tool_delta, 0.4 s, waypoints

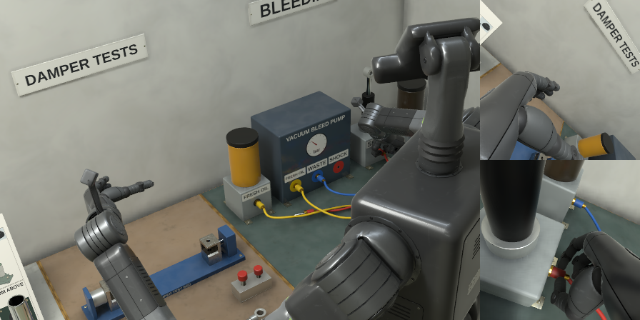R 344 1082 1637, -19 96 22, 88 7 46, 3, tips 16 36 106, 19 62 110, 7 45 62, -10 43 56, -22 42 51. L -298 737 1073, 49 17 86, 87 -21 -45, 96, tips 15 12 123, 21 -106 124, 4 -106 125, -13 -107 122, -28 -104 102. Base. Camera 1124, -5 54 84, 100 8 0

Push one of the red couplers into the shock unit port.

R487497466500499500507t500494500i498504497m500499505r500498504l500498504 L500499501500500500500 B500500500
